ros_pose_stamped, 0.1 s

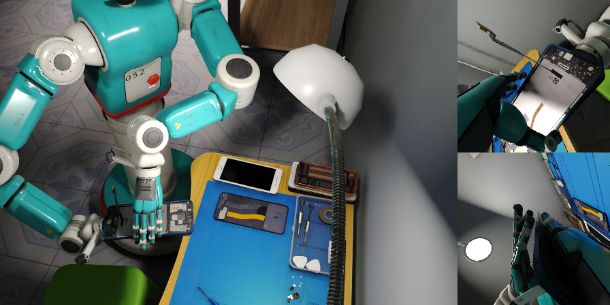R 369 -174 169, 29 37 88, 52 72 -47, 20, tips 35 69 49, 18 96 63, 3 102 66, -12 98 62, -27 84 53. L 357 -159 135, -5 -2 -100, -78 63 3, 63, tips 10 4 77, 16 -86 73, 3 -102 67, -11 -88 71, -24 -80 57. Camera 756 -271 782, -50 39 -77, 62 79 0
right_pose: {position: {x: 0.3688, y: -0.1745, z: 0.1691}, orientation: {x: -0.227, y: 0.081, z: -0.300, w: 0.923}}
right_gripper: {position: 0.0200}
right_thumb: {thumb_x: 0.0355, thumb_y: 0.0691, thumb_z: 0.0492}
right_index: {index_x: 0.0176, index_y: 0.0958, index_z: 0.0629}
right_middle: {middle_x: 0.0027, middle_y: 0.1022, middle_z: 0.0662}
right_ring: {ring_x: -0.0118, ring_y: 0.0978, ring_z: 0.0619}
right_little: {little_x: -0.0271, little_y: 0.0838, little_z: 0.0526}
left_pose: {position: {x: 0.3571, y: -0.1595, z: 0.1345}, orientation: {x: 0.433, y: -0.901, z: -0.003, w: 0.025}}
left_gripper: {position: 0.0634}
left_thumb: {thumb_x: 0.0097, thumb_y: 0.0039, thumb_z: 0.0772}
left_index: {index_x: 0.0162, index_y: -0.0863, index_z: 0.0726}
left_middle: {middle_x: 0.0027, middle_y: -0.1019, middle_z: 0.0669}
left_ring: {ring_x: -0.0107, ring_y: -0.0876, ring_z: 0.0713}
left_little: {little_x: -0.0242, little_y: -0.0805, little_z: 0.0571}

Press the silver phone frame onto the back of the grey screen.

right_pose: {position: {x: 0.3688, y: -0.1745, z: 0.1695}, orientation: {x: -0.227, y: 0.081, z: -0.300, w: 0.923}}
right_gripper: {position: 0.0195}
right_thumb: {thumb_x: 0.0364, thumb_y: 0.0691, thumb_z: 0.0492}
right_index: {index_x: 0.0176, index_y: 0.0966, index_z: 0.0623}
right_middle: {middle_x: 0.0025, middle_y: 0.1011, middle_z: 0.0673}
right_ring: {ring_x: -0.0118, ring_y: 0.0967, ring_z: 0.0629}
right_little: {little_x: -0.0261, little_y: 0.0819, little_z: 0.0544}
left_thumb: {thumb_x: 0.0098, thumb_y: 0.0038, thumb_z: 0.0773}
left_index: {index_x: 0.0163, index_y: -0.0859, index_z: 0.0736}
left_middle: {middle_x: 0.0027, middle_y: -0.1019, middle_z: 0.0673}
left_ring: {ring_x: -0.0108, ring_y: -0.0877, ring_z: 0.0712}
left_little: {little_x: -0.0242, little_y: -0.0806, little_z: 0.0570}
